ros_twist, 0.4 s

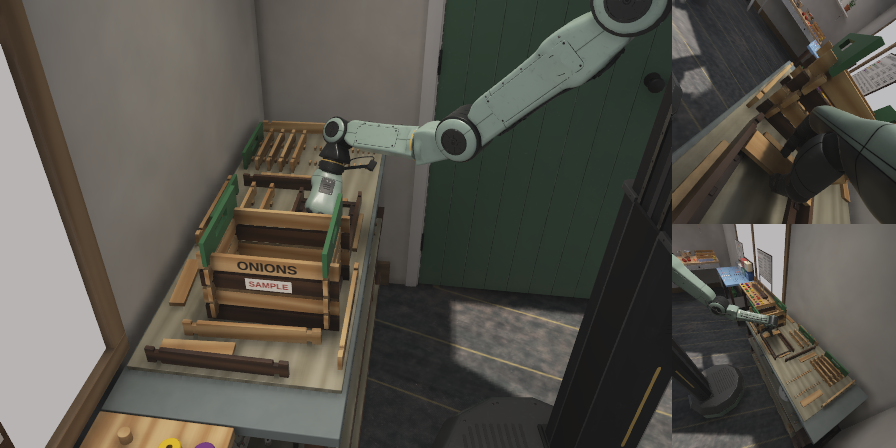R 593 -239 63, 22 -4 -97, 15 99 -1, 16, tips 20 32 149, 20 81 150, 8 52 80, -13 46 71. Base. Camera 539 942 948, 1 -81 -58, -100 -1 -1

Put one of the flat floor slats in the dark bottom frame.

twist: {linear: {x: -0.004, y: 0.000, z: -0.025}, angular: {x: -0.02, y: -0.12, z: 0.00}}
gripper: {position: 0.000}
thumb: {thumb_x: 0.000, thumb_y: 0.000, thumb_z: 0.000}
index: {index_x: 0.000, index_y: 0.000, index_z: 0.000}
middle: {middle_x: 0.000, middle_y: 0.000, middle_z: 0.000}
ring: {ring_x: 0.000, ring_y: 0.000, ring_z: 0.000}
cmd_vel: {linear: {x: 0.000, y: 0.000}, angular: {z: 0.000}}
